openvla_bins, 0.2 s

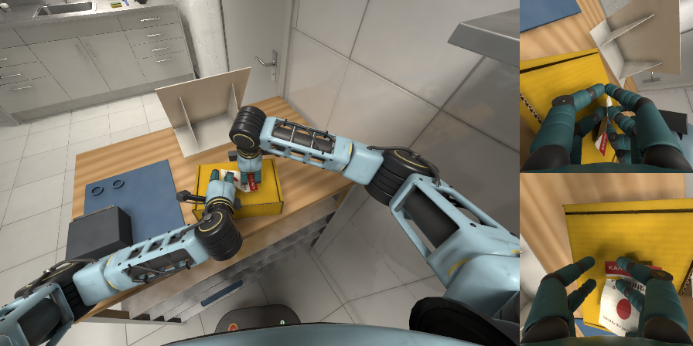R -31 -4 615, -3 40 91, 11 91 -40, 28, tips 19 -23 131, 19 21 131, -19 21 130, -19 -23 131. L -112 20 552, -18 -41 90, 31 -89 -34, 0, tips 19 4 131, 19 -9 131, -19 -6 131, -19 7 131. Base. Head -6 52. Camera 1482, 0 -62 -79

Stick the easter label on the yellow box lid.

128 128 128 128 128 128 73 128 128 128 128 129 128 128 129 128 128 128 128 128 127 127 128 128 128 5 128 135 129 128 123 129 128 122 129 128 134 129 128 128 128 128 128
